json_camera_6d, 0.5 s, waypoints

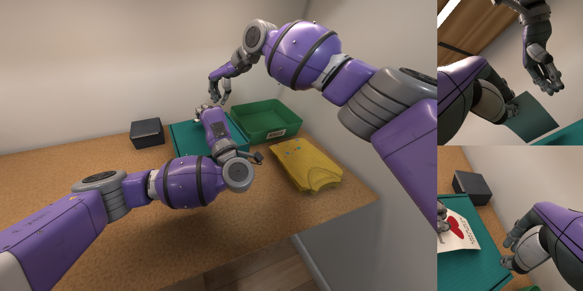R 2 -165 529, -3 68 73, -84 -42 35, 13, tips 15 33 124, 21 61 126, 4 61 125, -13 62 122. L -35 -92 457, -38 -31 87, 17 90 40, 0, tips 16 -41 123, 21 -51 125, 4 -52 125, -12 -50 121. Base. Head 0 46. Camera 464, 0 -70 -72
{"right": {"position": [0.002, -0.165, 0.529], "rotation": [-0.544, 0.604, -0.582, -0.838, -0.418, 0.350], "gripper": 0.013, "thumb": [0.015, 0.033, 0.124], "index": [0.021, 0.061, 0.126], "middle": [0.004, 0.061, 0.125], "ring": [-0.013, 0.062, 0.122]}, "left": {"position": [-0.035, -0.092, 0.457], "rotation": [0.908, -0.299, 0.293, 0.168, 0.901, 0.400], "gripper": 0.000, "thumb": [0.016, -0.041, 0.123], "index": [0.021, -0.051, 0.125], "middle": [0.004, -0.052, 0.125], "ring": [-0.012, -0.050, 0.121]}, "base": [0.000, 0.000, 0.000], "head": [0.000, 0.801]}

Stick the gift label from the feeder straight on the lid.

{"right": {"position": [0.002, -0.164, 0.530], "rotation": [-0.547, 0.602, -0.582, -0.837, -0.420, 0.352], "gripper": 0.013, "thumb": [0.015, 0.032, 0.124], "index": [0.021, 0.061, 0.126], "middle": [0.004, 0.061, 0.125], "ring": [-0.013, 0.062, 0.122]}, "left": {"position": [-0.035, -0.085, 0.464], "rotation": [0.901, -0.311, 0.304, 0.174, 0.899, 0.402], "gripper": 0.000, "thumb": [0.017, -0.049, 0.120], "index": [0.021, -0.046, 0.123], "middle": [0.004, -0.050, 0.125], "ring": [-0.013, -0.052, 0.122]}, "base": [0.000, 0.001, 0.000], "head": [0.000, 0.804]}
